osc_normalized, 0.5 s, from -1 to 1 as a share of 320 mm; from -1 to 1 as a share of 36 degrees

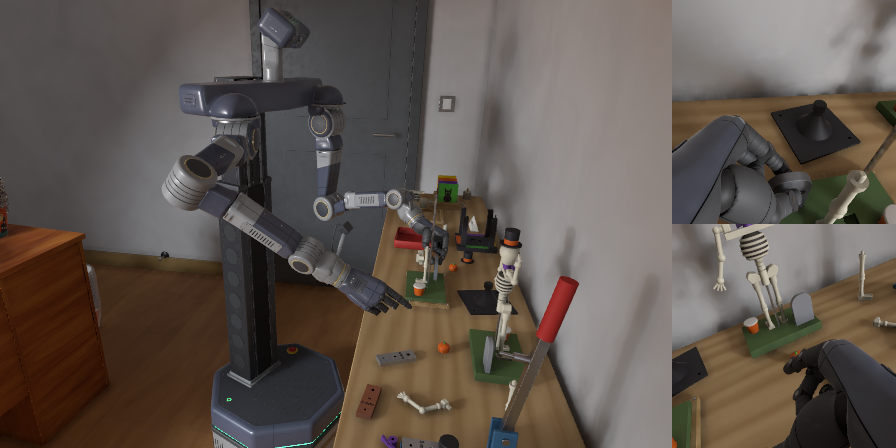R 561 -196 91, 21 74 -64, 96 -27 0, 60, tips 15 -3 125, 19 99 126, 5 46 94, -10 41 66, -22 39 59. L 553 112 72, 33 -59 -74, -88 -48 -1, 0, tips 15 -36 124, 17 -55 126, 7 -45 63, -10 -42 56, -22 -41 51. Base. Camera 1001 -1088 648, -52 78 -35, 83 56 1

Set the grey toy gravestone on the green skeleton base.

[0.000, 0.000, 0.000, 0.000, 0.000, 0.000, -0.46, 0.000, -0.003, -0.002, -0.006, 0.002, -0.002, 0.000, -0.002, -0.023, 0.000, 0.000, 0.000, 0.000, 0.000, 0.000, 0.000, 0.000, 0.000, 0.000, 0.000, 0.000, 1.00, 0.000, 0.000, 0.000, 0.000, 0.000, 0.000, 0.000, 0.000, 0.000, 0.000, 0.000, 0.000, 0.000, 0.000, 0.000, 0.000, 0.000, 0.000]
